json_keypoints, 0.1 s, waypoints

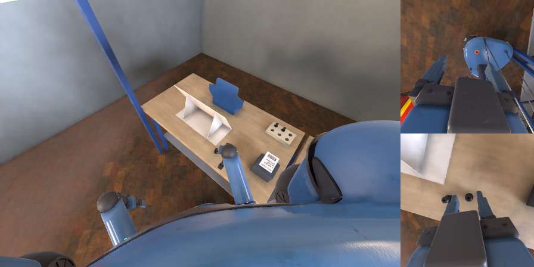R 418 -290 71, 40 -27 -88, -56 -83 0, 44. L 269 282 49, 0 0 -100, 0 -100 0, 94. Base. Head -17 56. Camera 98 -21 839, 53 -16 -83, -29 -96 0
{"right": {"points": [370.0, -257.6, 176.2, 435.9, -263.1, 71.1, 400.2, -316.0, 70.9]}, "left": {"points": [269.2, 282.1, 168.6, 269.2, 225.2, 48.6, 269.3, 339.2, 48.6]}, "base": [0.0, 0.0, 0.000], "head": [-0.299, 0.978]}

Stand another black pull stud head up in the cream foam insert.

{"right": {"points": [371.5, -256.7, 163.5, 437.4, -262.1, 58.4, 401.7, -315.0, 58.1]}, "left": {"points": [269.2, 281.8, 169.2, 269.2, 224.8, 49.2, 269.3, 338.8, 49.3]}, "base": [0.0, -0.2, 0.000], "head": [-0.296, 0.978]}
